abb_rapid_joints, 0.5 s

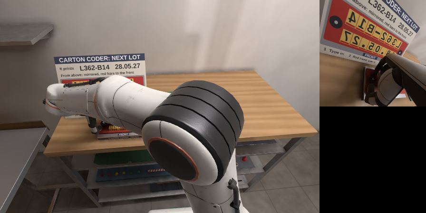R joints -51 15 100 -59 72 73, 506 374 35, -4 1 -100, 91 -41 -4, 20, tips 24 38 154, 24 96 156, 9 62 105, -14 56 93, -30 56 84. Torso joints 381. Base. Camera 24 153 593, 73 -5 -68, -7 -100 0
MoveAbsJ [-51.2,15.3,100.0,-58.9,72.0,73.4], vmax, fine, tool0;
g_MoveTo 19.8;
Set_thumb [23.9,37.7,154.5];
Set_index [23.9,95.8,156.4];
Set_middle [9.1,61.8,104.8];
Set_ring [-14.2,56.0,92.6];
Set_little [-30.5,55.8,84.4];
Set_torso [381.0];
Set_base [0.0,0.0,0.0];

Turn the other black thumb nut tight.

MoveAbsJ [-48.1,9.9,106.5,-52.2,55.3,59.4], vmax, fine, tool0;
g_MoveTo 20.1;
Set_thumb [24.1,37.8,154.5];
Set_index [24.1,96.4,156.4];
Set_middle [9.1,61.9,105.0];
Set_ring [-14.2,56.9,93.9];
Set_little [-30.0,56.0,84.6];
Set_base [0.0,0.1,0.0];
